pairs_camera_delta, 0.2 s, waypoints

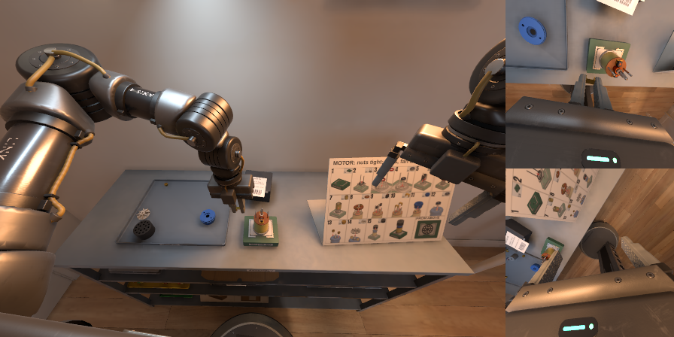R 299 52 312, 0 74 68, 70 48 -53, 110. L -43 118 503, 13 75 65, 98 -1 -18, 16. Base. Camera 589, 0 -74 -67

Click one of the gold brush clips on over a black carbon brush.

R: position x=+0 y=+0 z=+0 | L: position x=+46 y=-3 z=-13 rotation rx=+0.0 ry=-2.7 rz=-3.7 grip=-15
